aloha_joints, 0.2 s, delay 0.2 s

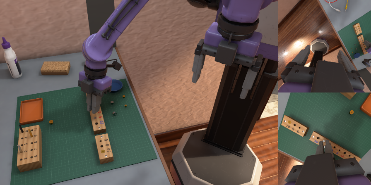R joints 131 0 -26 95 53 -38 -37, 549 -408 64, 22 -2 -97, -7 -100 0, 9. L joints 136 -14 39 48 16 -108 73, 546 -44 318, 0 0 -100, 0 -100 0, 94. Torso joints 761. Camera 1012 8 675, -66 -35 -67, -48 88 1
[2.371, -0.246, 0.688, 0.845, 0.287, -1.877, 1.273, 1.00, 2.292, -0.008, -0.452, 1.666, 0.918, -0.669, -0.639, 0.09, 0.761]

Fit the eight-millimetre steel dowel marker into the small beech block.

[2.371, -0.246, 0.688, 0.845, 0.286, -1.877, 1.273, 1.00, 2.159, -0.102, -0.396, 1.389, 0.891, -0.820, -0.448, 0.07, 0.762]
